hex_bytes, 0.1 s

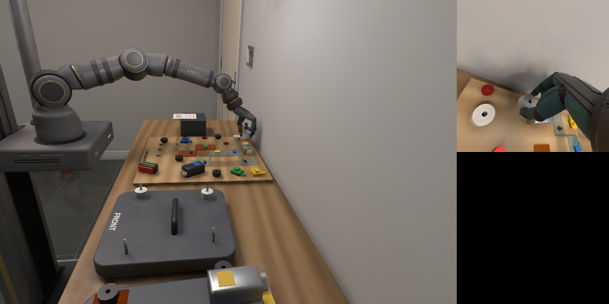R 90 364 1011, 0 100 0, 95 0 -31, 14, tips 13 19 104, 12 56 105, 5 36 56. Base. Camera 424, 2 40 92, 100 -5 0

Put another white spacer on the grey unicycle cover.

6AA8327CB7FD804833FFD800800800800800800800800800800800800
